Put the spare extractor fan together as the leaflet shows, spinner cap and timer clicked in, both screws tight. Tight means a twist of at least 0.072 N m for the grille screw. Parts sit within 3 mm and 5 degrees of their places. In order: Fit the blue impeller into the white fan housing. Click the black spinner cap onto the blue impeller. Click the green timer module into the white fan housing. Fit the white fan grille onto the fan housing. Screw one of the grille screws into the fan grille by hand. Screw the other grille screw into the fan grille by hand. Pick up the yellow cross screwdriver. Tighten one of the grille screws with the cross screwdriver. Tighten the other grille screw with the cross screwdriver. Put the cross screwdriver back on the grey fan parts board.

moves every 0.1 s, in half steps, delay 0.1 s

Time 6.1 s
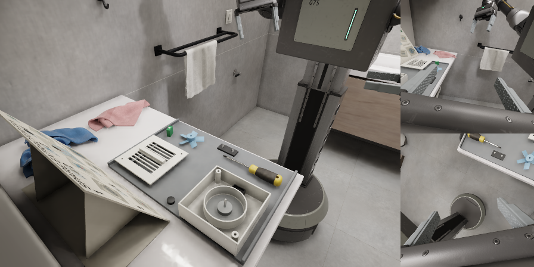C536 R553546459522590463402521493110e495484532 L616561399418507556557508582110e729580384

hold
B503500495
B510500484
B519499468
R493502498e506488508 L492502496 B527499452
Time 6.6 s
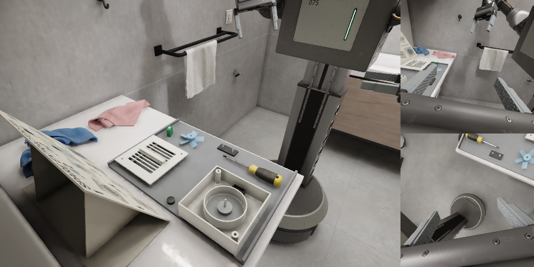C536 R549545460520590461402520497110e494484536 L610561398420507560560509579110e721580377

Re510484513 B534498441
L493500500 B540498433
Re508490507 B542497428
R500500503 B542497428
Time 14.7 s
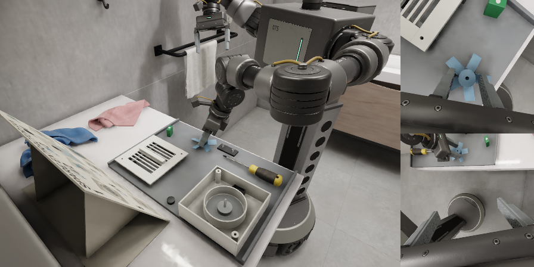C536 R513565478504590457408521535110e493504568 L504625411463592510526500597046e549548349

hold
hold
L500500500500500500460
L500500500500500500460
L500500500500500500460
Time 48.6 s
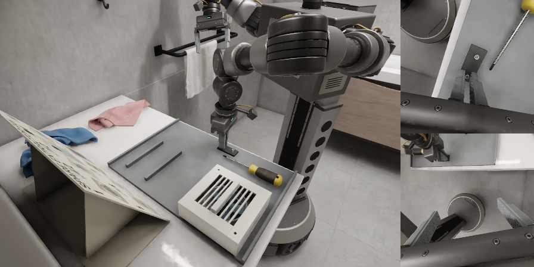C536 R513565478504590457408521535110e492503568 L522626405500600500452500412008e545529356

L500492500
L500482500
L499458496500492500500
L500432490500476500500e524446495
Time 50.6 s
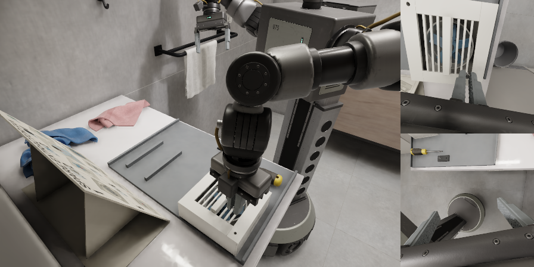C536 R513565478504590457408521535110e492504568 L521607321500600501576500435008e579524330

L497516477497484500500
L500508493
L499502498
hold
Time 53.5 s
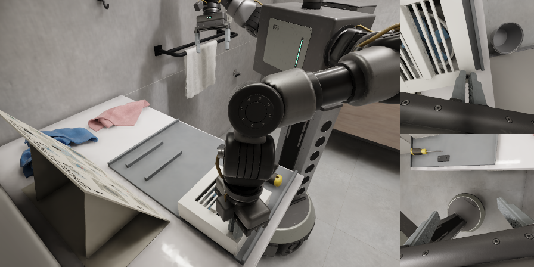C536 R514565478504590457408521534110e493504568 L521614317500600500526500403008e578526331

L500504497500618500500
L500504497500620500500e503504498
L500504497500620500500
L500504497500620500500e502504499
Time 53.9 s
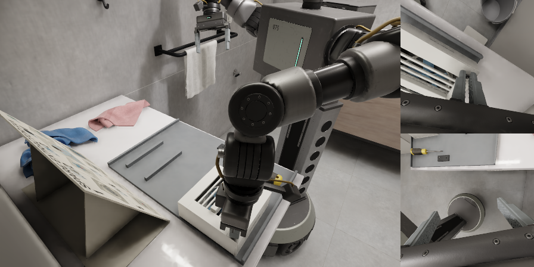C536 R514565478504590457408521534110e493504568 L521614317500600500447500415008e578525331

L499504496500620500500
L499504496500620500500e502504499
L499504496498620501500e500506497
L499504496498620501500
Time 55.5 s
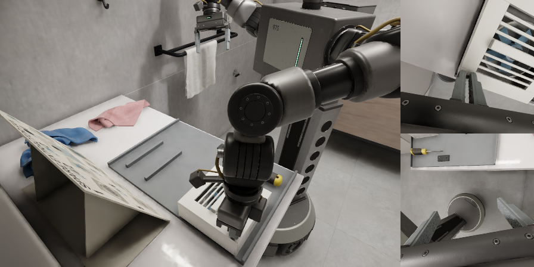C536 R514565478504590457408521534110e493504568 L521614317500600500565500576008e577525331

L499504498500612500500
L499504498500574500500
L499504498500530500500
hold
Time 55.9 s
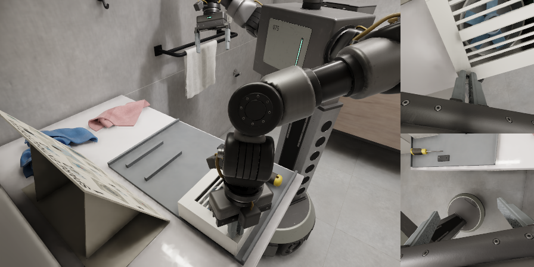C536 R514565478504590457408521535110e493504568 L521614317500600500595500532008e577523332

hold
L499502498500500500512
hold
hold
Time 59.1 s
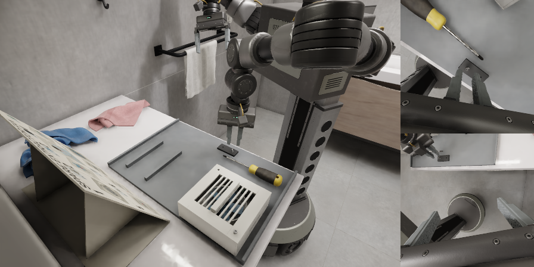C536 R513565478504590457408521535110e493504568 L530620399500600500402500521020e553524349

L502538499
L500528500
L500514500
L500504500
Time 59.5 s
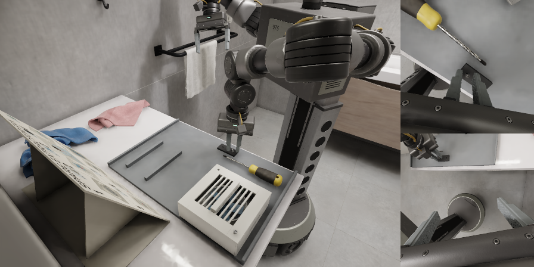C536 R513565478504590457408521535110e493504568 L530626399500600500402500521020e552529349

hold
hold
L500500500500500500480
hold
hold
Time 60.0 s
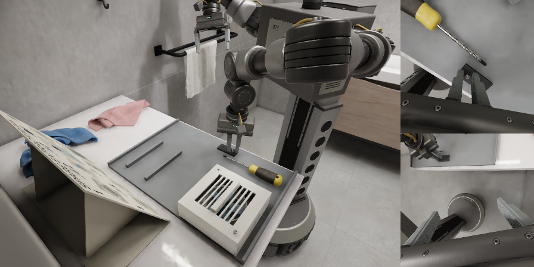C536 R513565478504590457408521535110e493504568 L530626399500600500402500521008e552529349

hold
L500494500
L500482500
L499468498500486500500
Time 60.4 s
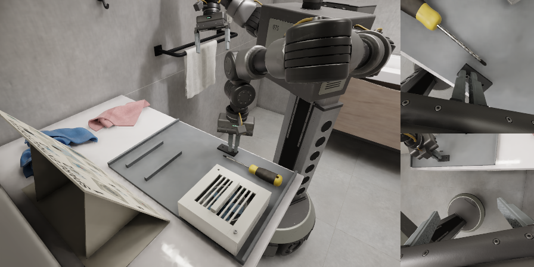C536 R513565478504590457408521535110e493504568 L529624399500600500402500521008e552528349

L497456492500458500500
L493452480500428500500e524462492
L486454465500406500500
L478460449499394498500
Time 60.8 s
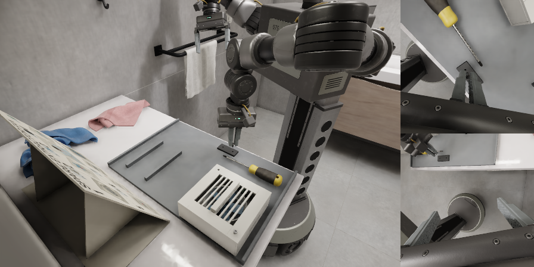C536 R513565478504590457408521534110e493504568 L528615395499600500402499479008e556522347

L473470438499392498500
L470476430500392500500e533492475
L469482426500392500500e532478483
L467484424500392500500e528480487
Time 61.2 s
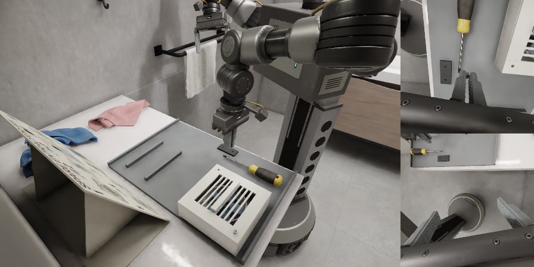C536 R513565478504590457408521535110e493504568 L522610382500600500444500417008e563519342

L467488424498392501500e520494487
L470490430498398501500
L474496439500408500500
L482502456500428500500
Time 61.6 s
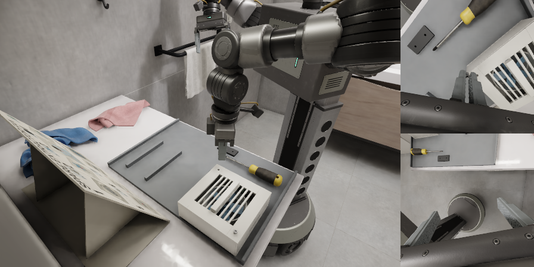C536 R513565478504590457408521535110e492504568 L516608368500600500510500401008e566519340

L491506474500452500500
L496506488498474501500
L499504498498490501500
hold
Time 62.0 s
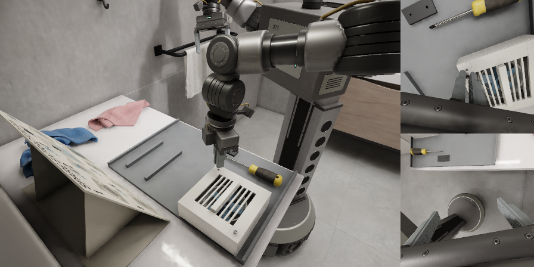C536 R513565478504590457408521535110e493504568 L514609364500600500533500406008e567522339

hold
L500500500
hold
L501502502
L502504503
L502506503
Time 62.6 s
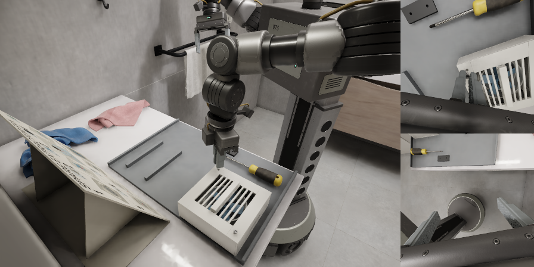C536 R513565478504590457408521535110e493504568 L515610365500600500533500406008e567522339

L501506502
L501508502
L501510502
L500510500
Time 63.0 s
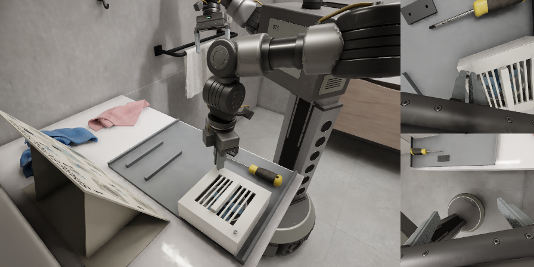C536 R513565478504590457408521535110e493504568 L515611365500600500533500406008e566523338

L500510500
L500510500
L500510500
L500510500
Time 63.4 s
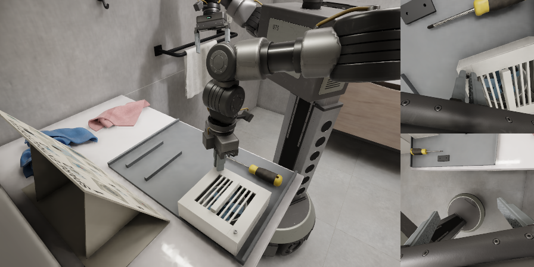C536 R513565478504590457408521535110e493504568 L515613365500600500533500406008e566524338

L500508500
L500506500
L500500500
hold
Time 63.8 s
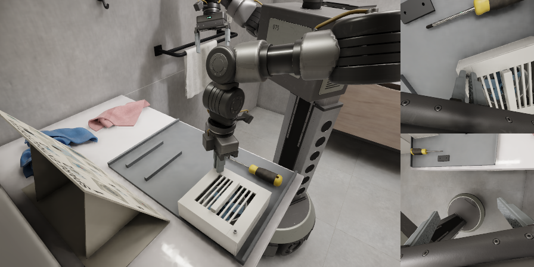C536 R514565478504590457408521535110e492504568 L515614365499600500533500406008e566525338

hold
hold
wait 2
L500502500500546500500
L500502500500592500500
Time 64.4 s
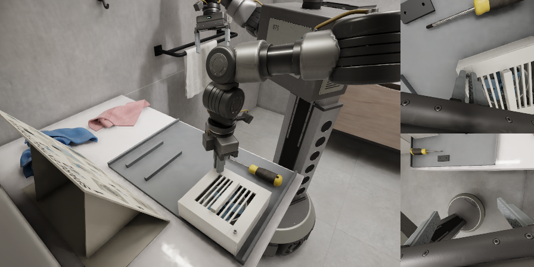C536 R513565478504590457408521535110e493504568 L515614365500600500532500405008e566525338

L500502500500618500500e498486507
L500502497500618500500
L500502497500622500500
L500502497500620500500e497480510
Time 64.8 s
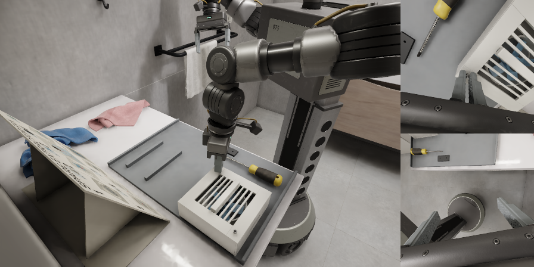C536 R514565478504590457408521534110e493504568 L515614365500600500455500410008e566522339

L499504498500622500500
L499504498498620501500
L499504498498620501500
L499504498500618500500e497500502
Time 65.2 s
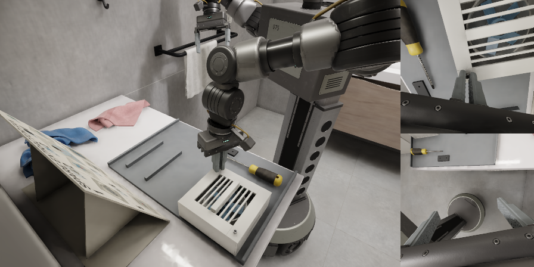C536 R514565478504590457408521535110e493504568 L515614365500600500404500473008e565519341

L499504498500618500500
L499504498500620500500
L499504498501622502500e500506497
L499504498501620502500
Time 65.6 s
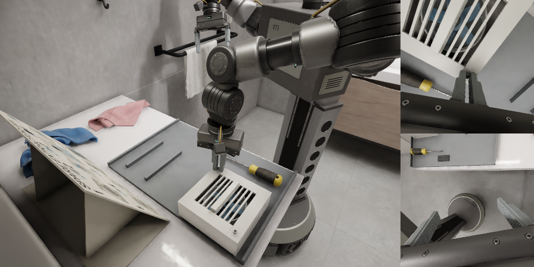C536 R514565478504590457408521534110e493504568 L515614365500600500415500552008e565518341

L499504498501620502500
L499504498498620501500e499504498
L499504498498620501500
L499504498500622500500
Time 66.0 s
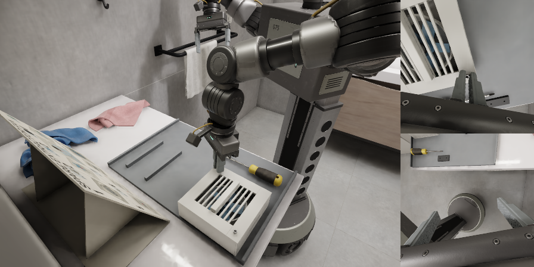C536 R514565478504590457408521534110e492503568 L515614365500600500480500598008e565519341

L497504500500620500500e499506498
L497504500500620500500
L497504500501620502500
L497504500501622502500e502502499
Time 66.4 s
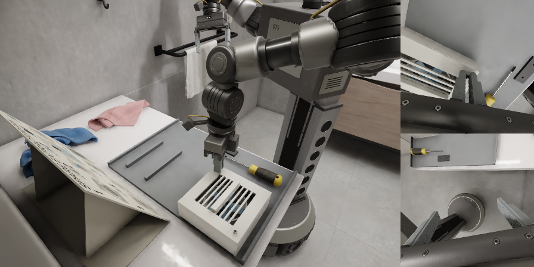C536 R514565478504590457408521534110e492503568 L515614365500600500559500581008e565518341

L500504500500620500500
L500504500500620500500
L500504500500622500500
L500504500500612500500
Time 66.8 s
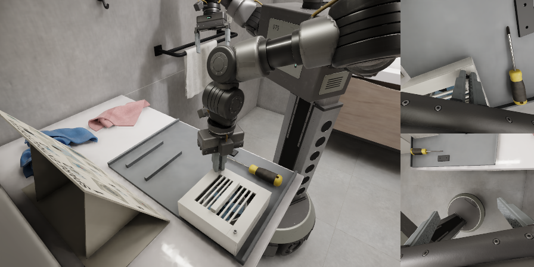C536 R513565478504590457408521534110e493504568 L515614365500600500599500511008e565517342

L500504500502574499500
L500504500502532499500
hold
L500504500500500500500
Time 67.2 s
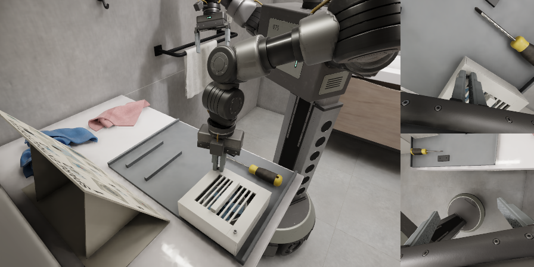C536 R513565478504590457408521535110e493504568 L515614365500600500595500468008e565516342

hold
L500502500500500500512
hold
hold
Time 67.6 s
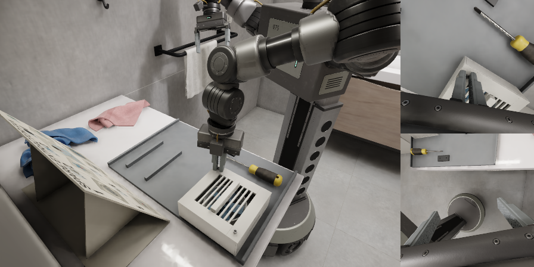C536 R513565478504590457408521535110e493504568 L515614365500600500595500467009e565516342

L498500501
L498492501500496500500
L500482500498492501500
L502474499497474500500
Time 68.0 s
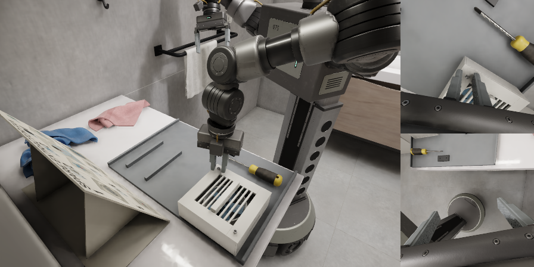C536 R513565478504590457408521535110e493504568 L515614365500600500595500469020e565515343

L506470498494446499500
L513470500492420499500
L522474499490402500500
L529480498489394498500
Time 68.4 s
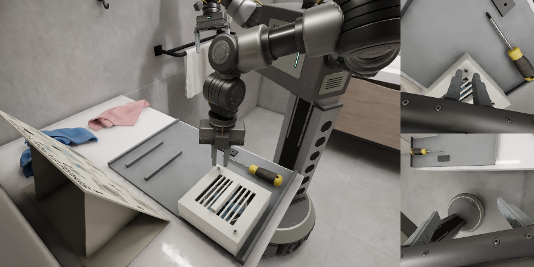C536 R513565478504590457408521535110e493504568 L516608365501600496600499509020e566513343

L535484496489392496500
L540490497491390492523e501496502
L542494496493392490500e505486504
L545498496493394490500e510486500
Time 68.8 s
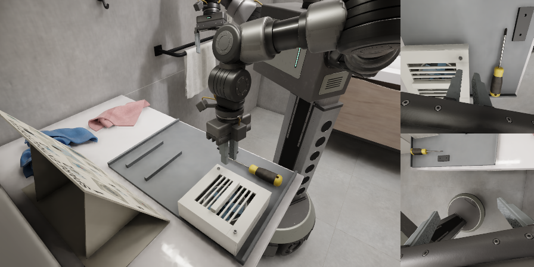C536 R513565478504590457408521534110e493504568 L523605364509599493567499574031e567512343

L548500496494396489500e518500487
L550504497497398490500e526514475
L550504497500398490500e537520467
L549506495502400489500
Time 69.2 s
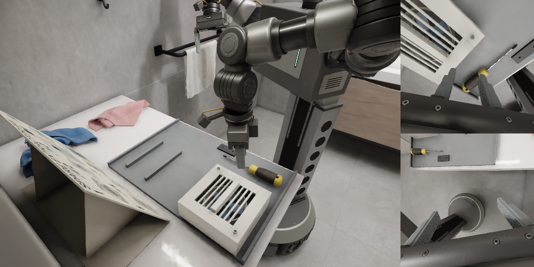C536 R513565478504590457408521534110e493504568 L533605364518598500502500600043e572513338

L549506495504402489500
L549506495504402489500
L548504496506404491500
L548504496507404492500e587534456
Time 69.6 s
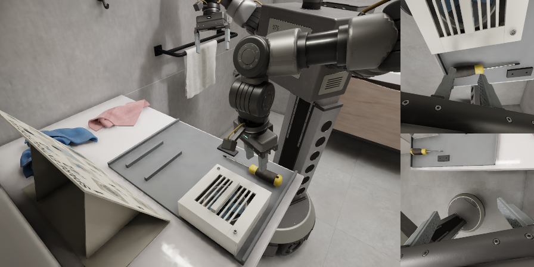C536 R513565478504590457408521534110e493504568 L542607362520597516438500579043e585520329

L546506498508406494500e599536458
L543506497508408497500e603540464
L542508499509408498500e613544470
L539510498509410498500
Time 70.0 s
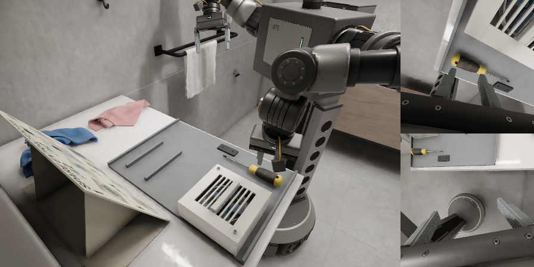C536 R513565478504590457408521534110e492504568 L551608362508595530403500526043e606528321

L536510501510412500500
L528512501508412501500
L526514501508414501500
L520518503508418504500
